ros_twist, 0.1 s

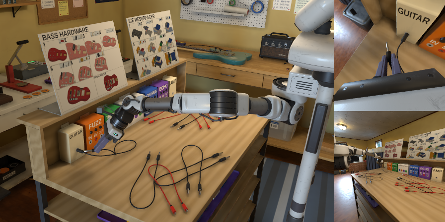R 851 400 934, 46 41 -78, 68 -74 1, 12. Base. Camera 67 1304 1600, 43 -81 -39, -87 -48 3

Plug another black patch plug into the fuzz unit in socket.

twist: {linear: {x: -0.006, y: -0.128, z: 0.010}, angular: {x: 0.00, y: -0.03, z: -1.26}}
gripper: {position: 0.000}
cmd_vel: {linear: {x: 0.000, y: 0.000}, angular: {z: 0.00}}
